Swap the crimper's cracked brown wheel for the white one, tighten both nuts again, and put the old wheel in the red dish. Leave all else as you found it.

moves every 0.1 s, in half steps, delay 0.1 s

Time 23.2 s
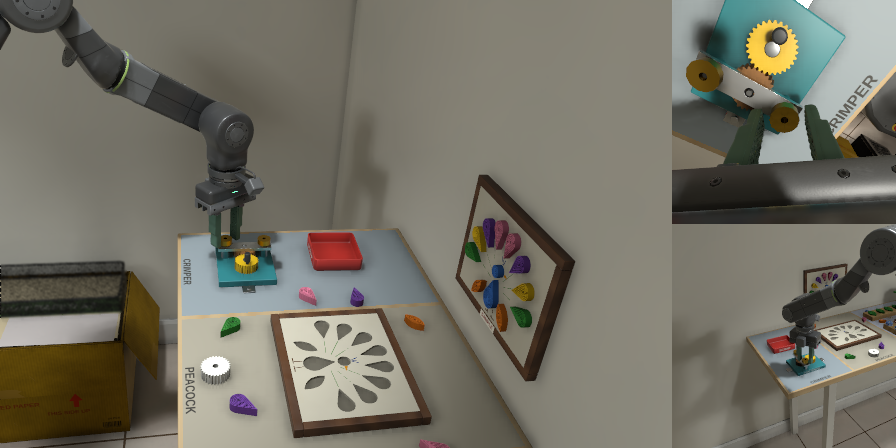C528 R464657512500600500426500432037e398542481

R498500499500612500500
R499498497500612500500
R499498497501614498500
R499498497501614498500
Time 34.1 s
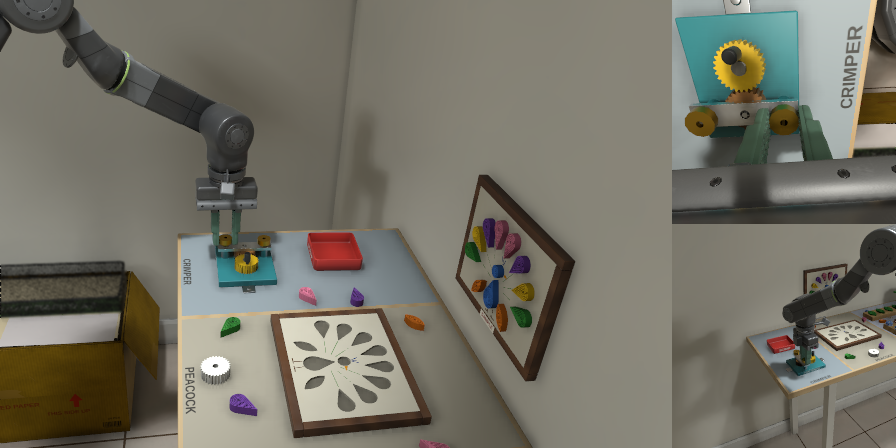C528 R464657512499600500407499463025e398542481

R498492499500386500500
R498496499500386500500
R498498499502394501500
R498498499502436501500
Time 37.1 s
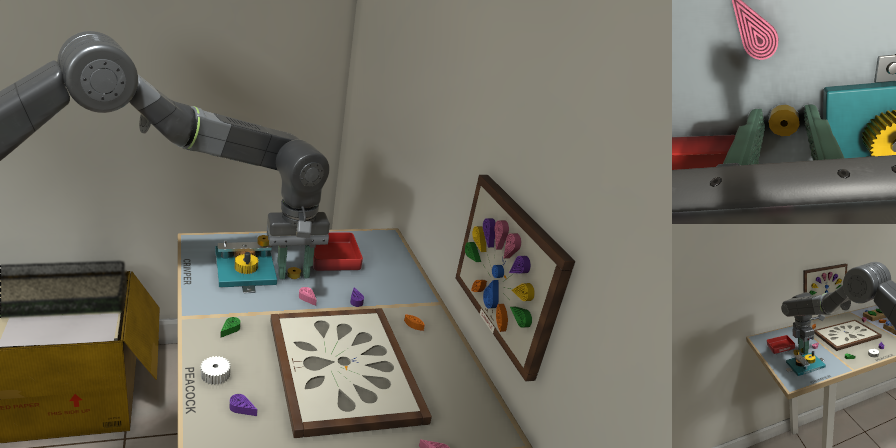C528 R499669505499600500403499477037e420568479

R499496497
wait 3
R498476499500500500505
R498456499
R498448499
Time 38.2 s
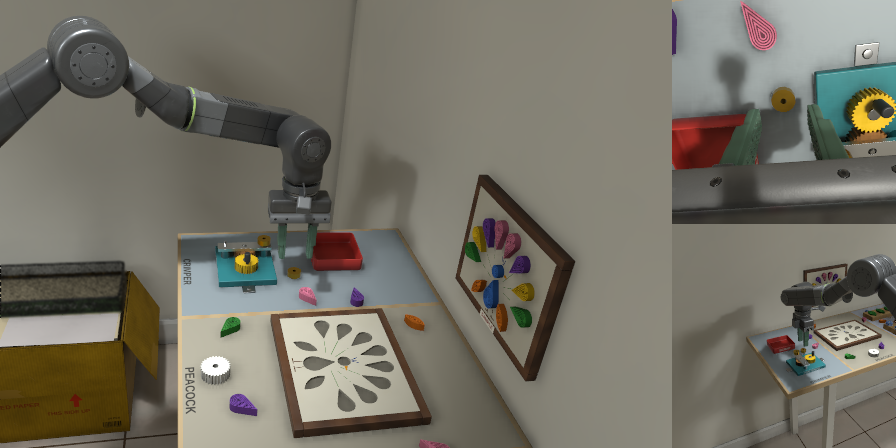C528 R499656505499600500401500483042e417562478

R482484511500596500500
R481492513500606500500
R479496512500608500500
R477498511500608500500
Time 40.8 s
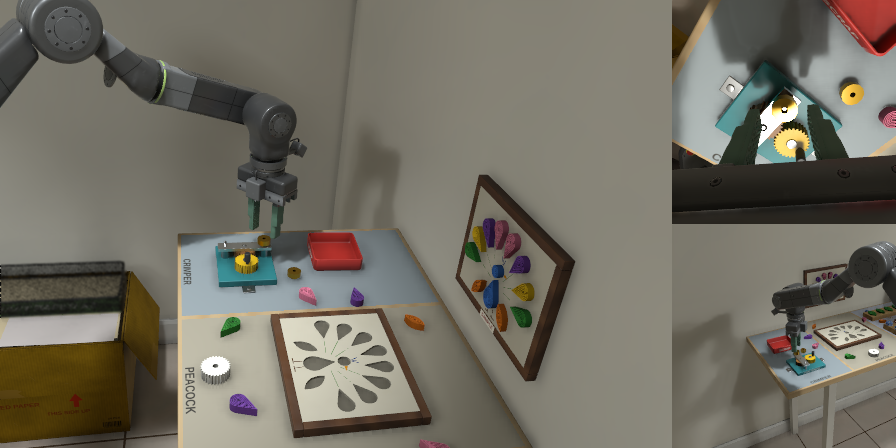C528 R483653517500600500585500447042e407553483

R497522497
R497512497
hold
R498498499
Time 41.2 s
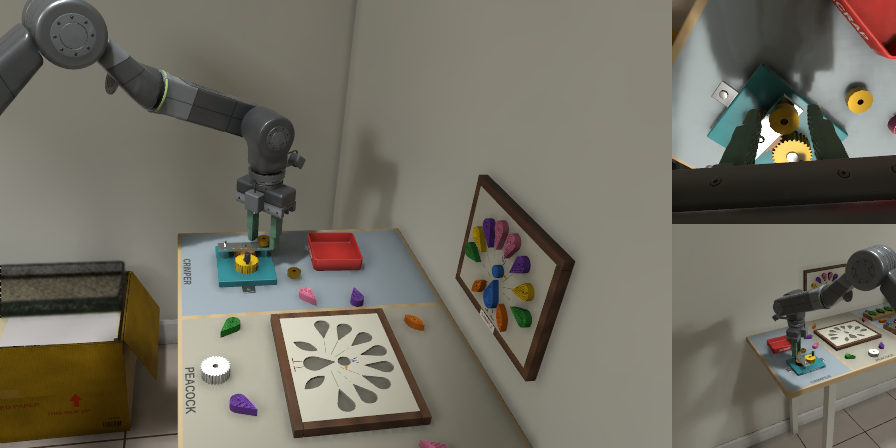C528 R482659517500600500585500447042e408554484

R498498499500500500471
hold
hold
hold
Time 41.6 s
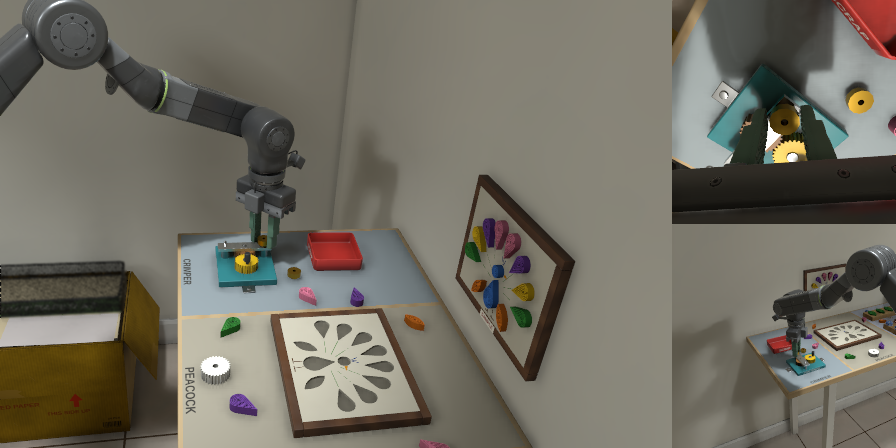C528 R483659517500600500585500447025e408555484

hold
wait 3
R498496499500452500500
R498496499500404500500
R498496499500388500500
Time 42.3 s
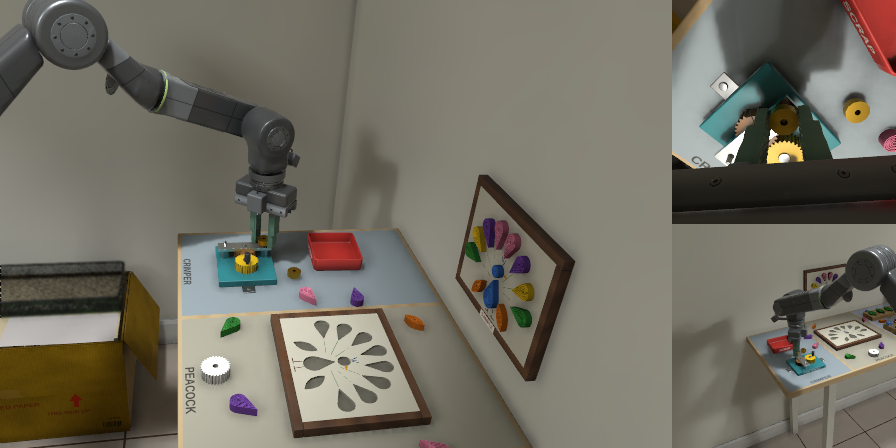C528 R483659517500600500596500471025e408555484

R498496499500386500500
R498496499500386500500
R498496499500386500500
R498494499500386500500
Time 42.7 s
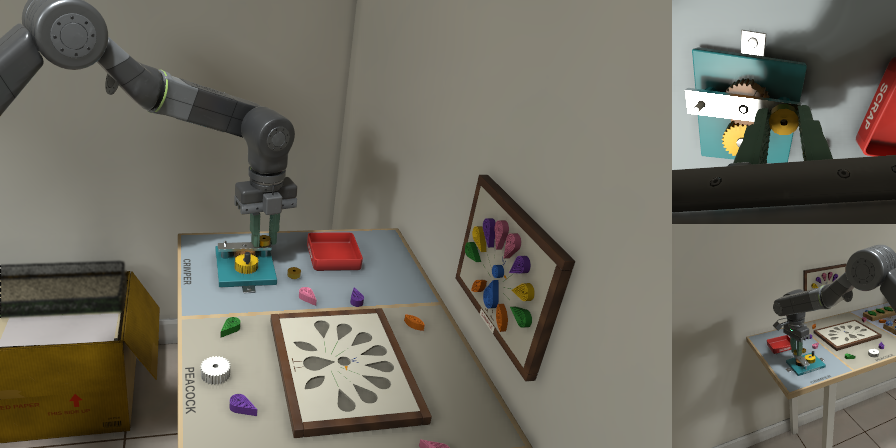C528 R483659517500600500584500554025e408554484

R498494499500386500500
R496494499500388500500
R496494499500388500500
R496494499500386500500
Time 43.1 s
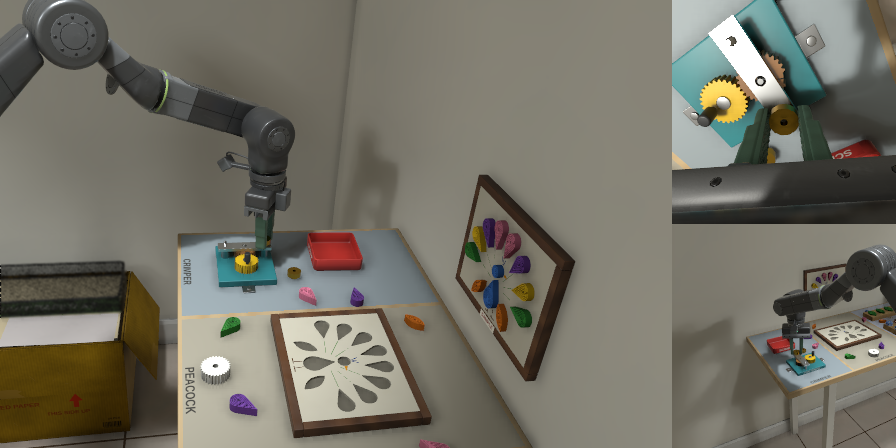C528 R483658517500600500513500599025e408554484

R496494499500386500500
R496492499500386500500
R496492499500386500500
R497492497500386500500
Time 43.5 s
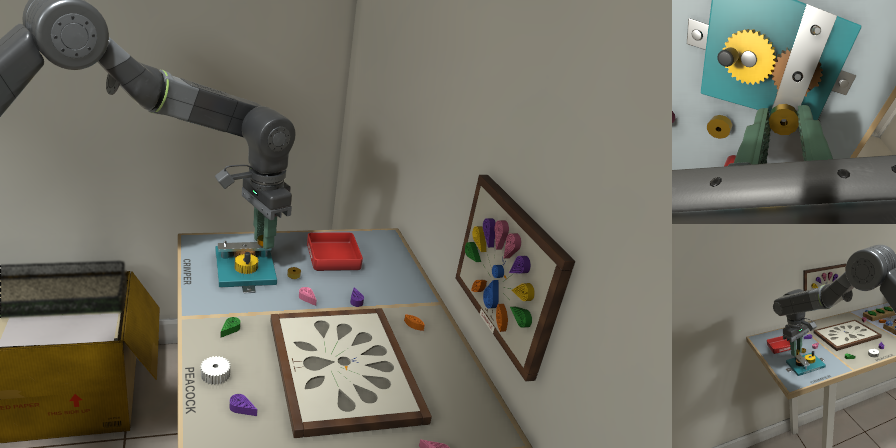C528 R483658517500600500432500573025e408554484

R497492497500386500500
R497492497500386500500
R497492497500388500500
R499490497500388500500
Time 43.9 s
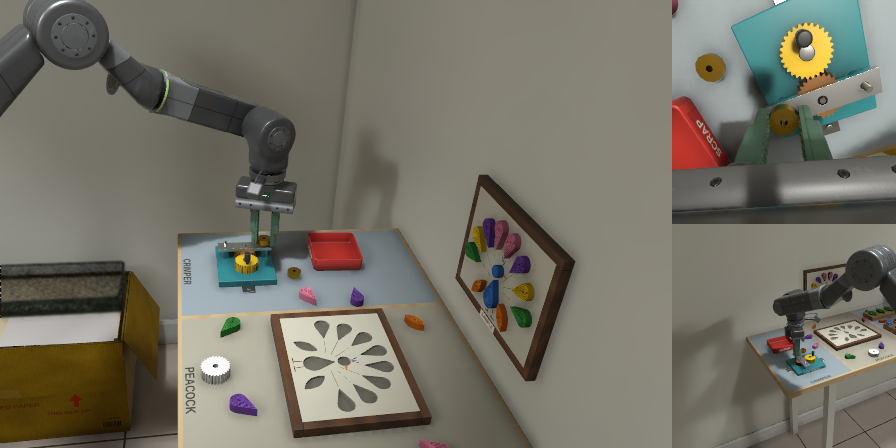C528 R483658517500600500400500495025e408554484

R499490497500386500500
R499490497500386500500
R499490497500386500500
R499490497500386500500
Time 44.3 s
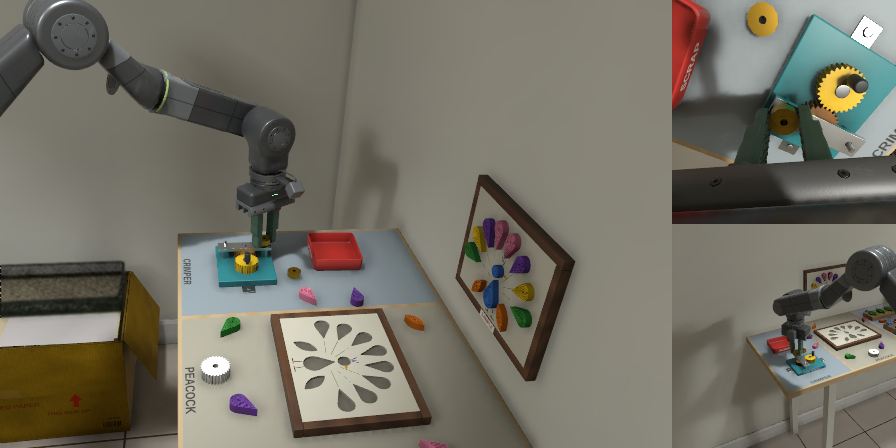C528 R483658517500600500439500420025e408555484

R499490497500394500500
R499490497500436500500
R499490497500478500500
hold
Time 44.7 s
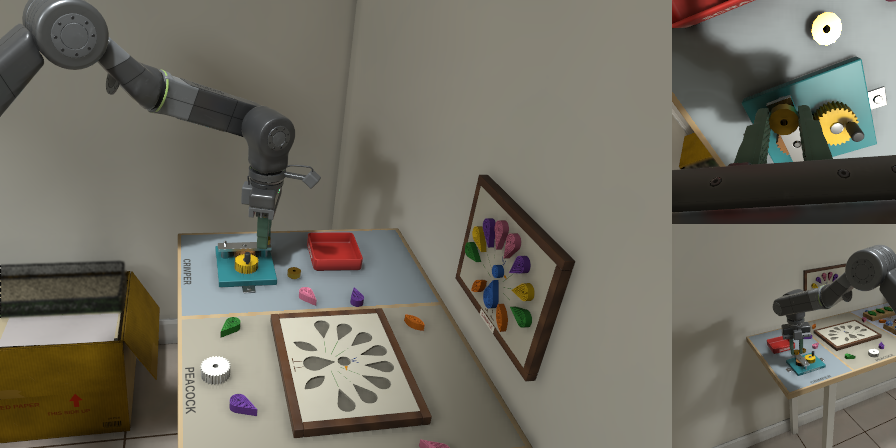C528 R483658517500600500496500400025e408554484

hold
R499490497500500500512
hold
hold
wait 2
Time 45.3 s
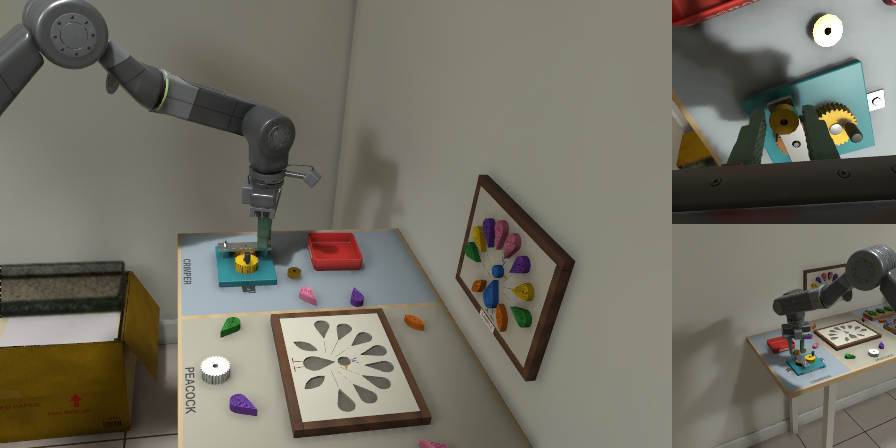C528 R483657517500600500497500400037e408554484

hold
R498502499500508500500
R496500499500548500500
R496498499500592500500
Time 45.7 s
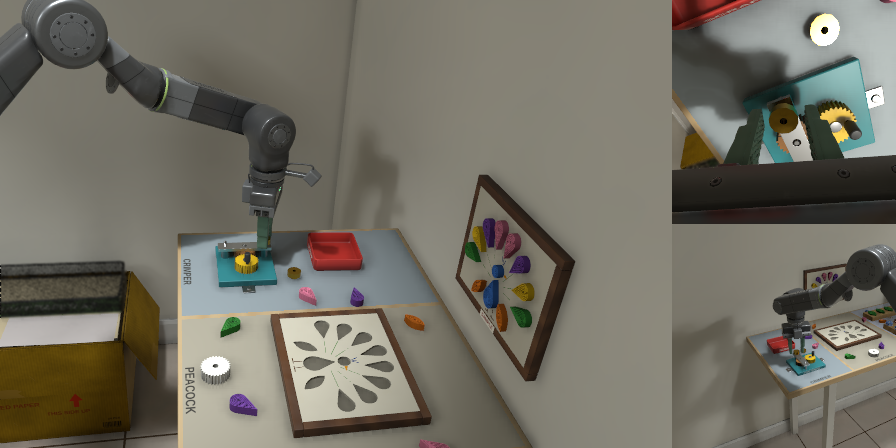C528 R483657517500600500489500401037e408554484

R498498499500610500500
R498498499500614500500
R497500497500614500500
R497500497500612500500
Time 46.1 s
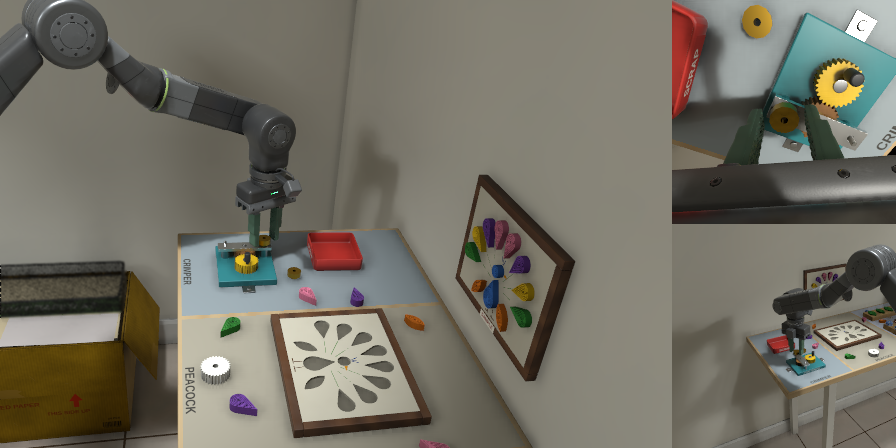C528 R483657517500600500419500441037e408554484

R498498499500614500500
R498498499500614500500
R498498499500612500500
R499498497500614500500
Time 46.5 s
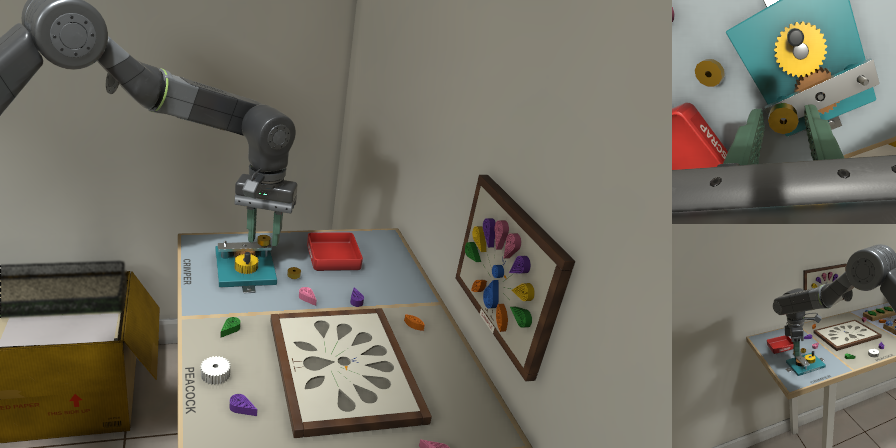C528 R482658517499600500403499524037e408554484

R499498497500614500500
R498498499500612500500
R498498499500612500500
R498500499500614500500
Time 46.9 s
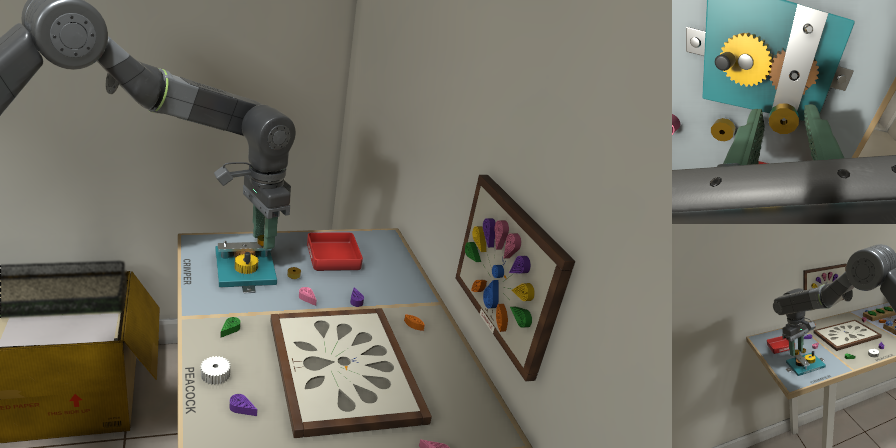C528 R482658517500600500456500590037e408554484

R499500497500614500500
R499498497500614500500
R499498497500614500500
R498498499500614500500
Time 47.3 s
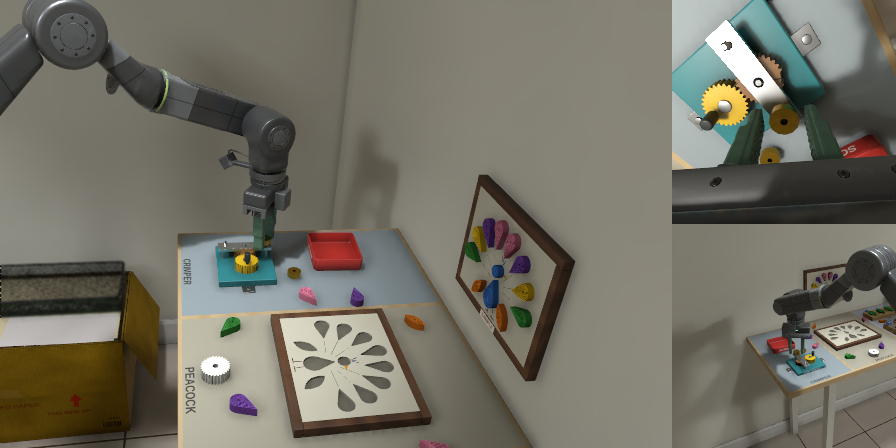C528 R483658517500600500541500591037e408554484

R498498499501612498500
R498498499501612498500
R499498497500614500500
R499498497500614500500
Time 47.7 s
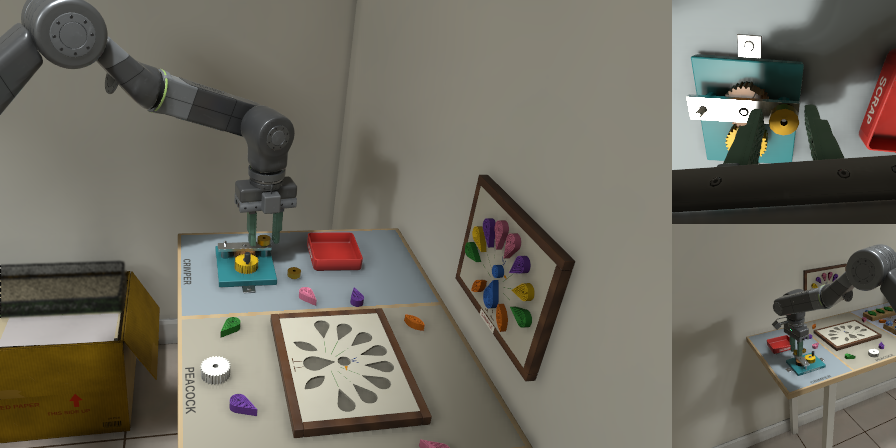C528 R483658517500600500596500528037e408554484

R499500497500614500500
R496498499500606500476
R498498499500564500500
R498498499501522498500
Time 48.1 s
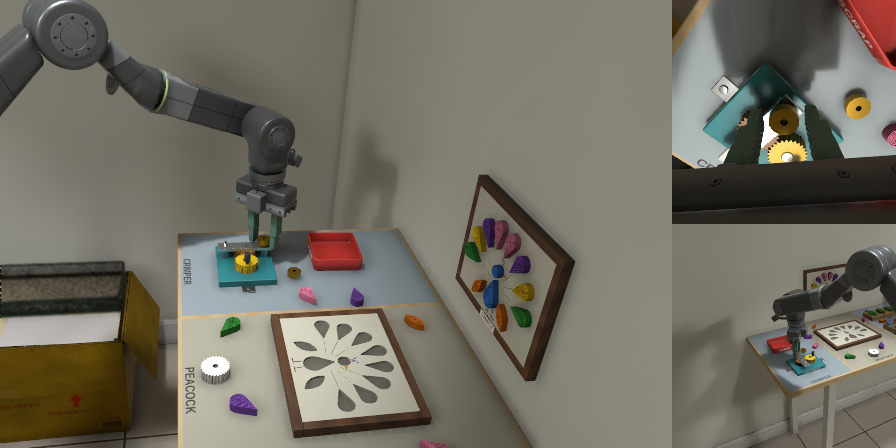C528 R483658517500600500587500451037e408555484

hold
hold
hold
R499498497500492500500
R499498497500450500500
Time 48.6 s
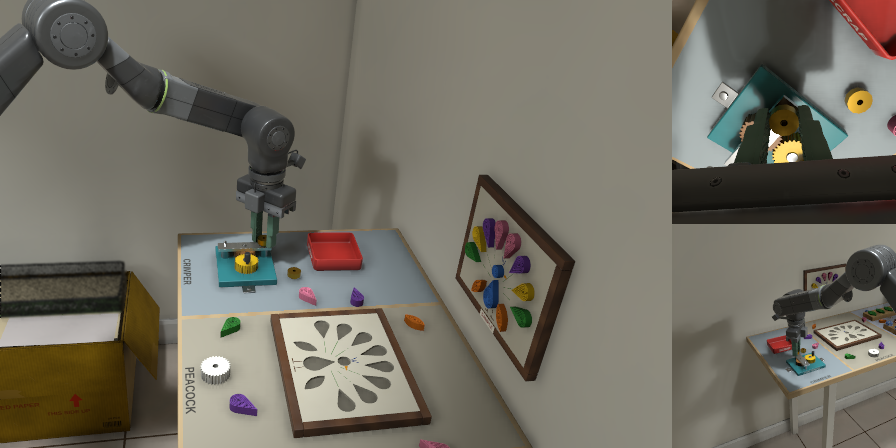C528 R483658517500600500585500447025e408554484

R499496497500408500500
R499496497500390500500
R499496497500386500500
R499496497500386500500
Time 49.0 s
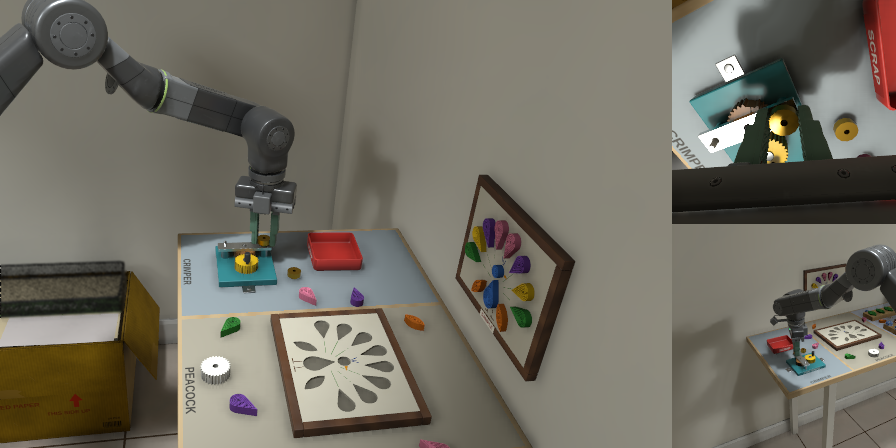C528 R483658517500600500600500503025e408554484

R499496497500388500500
R499496497500388500500
R499494497500386500500
R498494499500386500500
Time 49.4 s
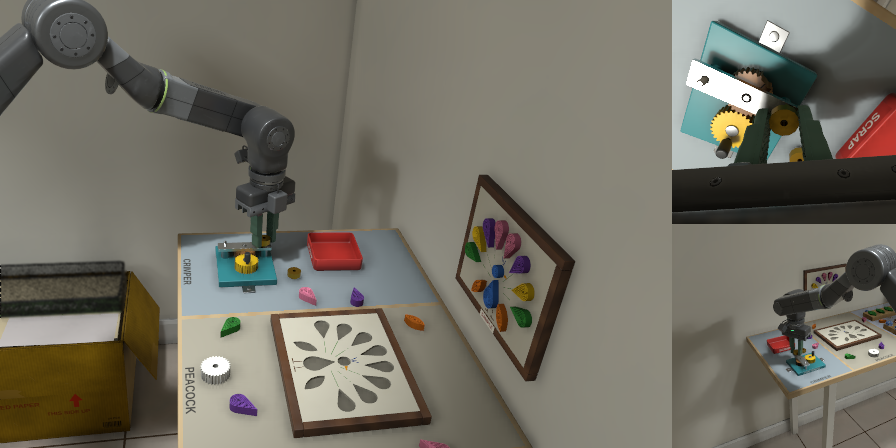C528 R483658517500600501562500578025e408554483

R498494499500386500500
R498494499500386500500
R499494497500386500500
R499494497500386500500
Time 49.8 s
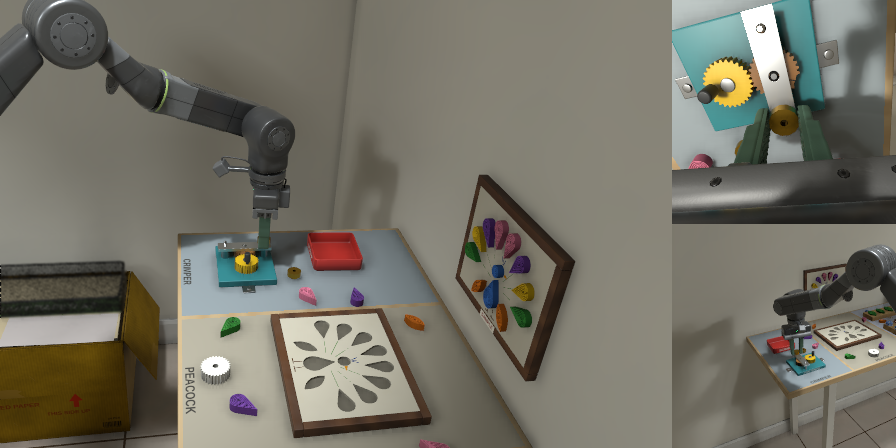C528 R483658517500600501480499598025e408554483

R499492497500388500500
R498492499500388500500
R498492499500386500500
R498492499500386500500
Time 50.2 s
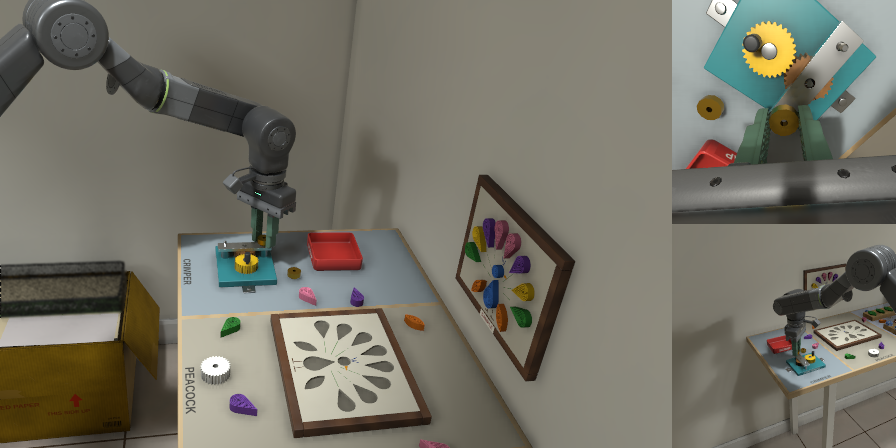C528 R483658517499600500412499548025e408555484

R498492499500386500500
R498490499500386500500
R498490499500386500500
R498490499500386500500
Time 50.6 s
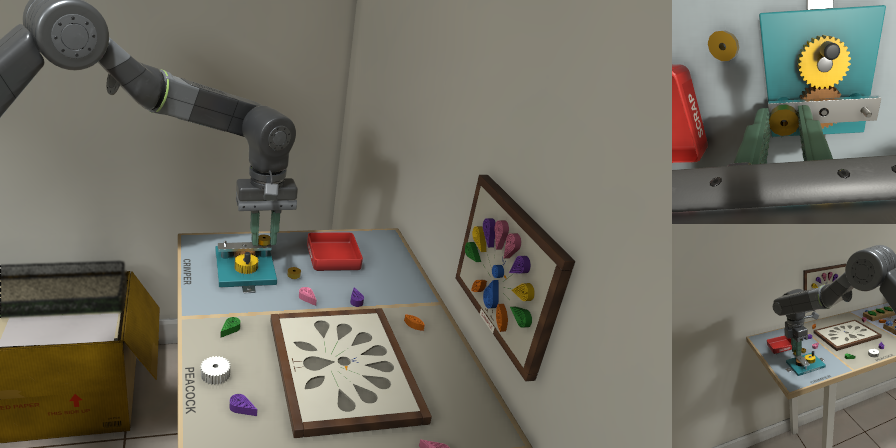C528 R483658517499600500407499463025e408555484

R498490499500386500500
R498490499500386500500
R496490499500394500500
R496490499500436500500
